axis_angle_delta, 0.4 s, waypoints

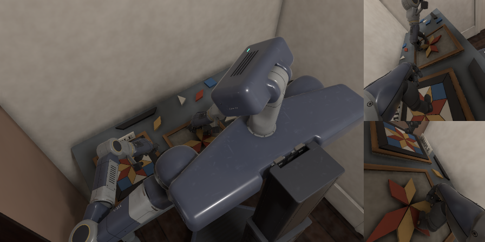R 396 -43 19, -2 2 -100, 71 70 0, 17, tips 17 24 107, 17 69 108, 6 44 63, -10 43 56, -22 41 51. L 371 224 86, 0 -1 -100, -26 97 -1, 33, tips 16 -14 108, 16 -80 110, 6 -43 74, -10 -40 66, -22 -39 59. Base. Camera -238 335 1133, 54 -25 -81, -52 -85 -8

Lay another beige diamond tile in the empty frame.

right position: -0.2 -0.1 -0.1; gripper: 1.9; thumb: 0.0 -0.2 0.0; index: 0.0 0.2 0.0; middle: 0.0 0.0 0.0; ring: 0.0 0.0 0.0; little: 0.1 0.0 0.1
left position: 0.0 0.0 0.0; gripper: 3.3; thumb: 0.0 0.0 0.0; index: 0.0 0.0 0.0; middle: 0.0 0.0 -0.1; ring: 0.0 0.0 0.0; little: 0.0 0.0 0.0
base: 0.0 0.0 0.0
